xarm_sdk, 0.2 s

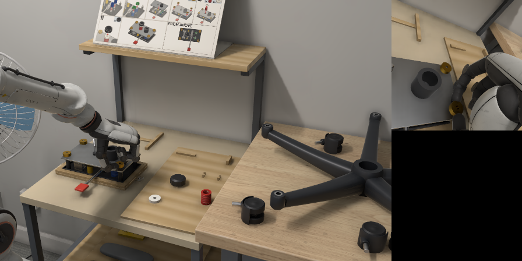R 520 -53 59, 3 -2 -100, 86 -51 4, 5, tips 16 47 155, 33 84 157, 9 63 98, -14 58 89, -31 57 79. Base. Camera -494 -786 785, 81 39 -44, 43 -90 1
arm.set_servo_cartesian([520.4, -53.5, 58.9, 177.7, 0.1, 59.0])
arm.set_gripper_position(31)
arm.move_thumb(16.2, 47.5, 154.6)
arm.move_index(32.8, 84.4, 157.3)
arm.move_middle(8.8, 63.0, 98.3)
arm.move_ring(-13.7, 57.8, 88.6)
arm.move_little(-30.5, 57.3, 79.2)
base.move(0.0, 0.0, 0.0)

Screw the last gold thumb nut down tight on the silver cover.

arm.set_servo_cartesian([520.3, -53.3, 58.7, 177.7, 0.1, 59.0])
arm.set_gripper_position(0)
arm.move_thumb(25.2, 51.0, 152.6)
arm.move_index(26.2, 80.3, 155.3)
arm.move_middle(8.8, 63.0, 98.4)
arm.move_ring(-13.8, 57.8, 88.3)
arm.move_little(-30.2, 57.3, 79.2)
base.move(0.0, -0.1, 0.0)
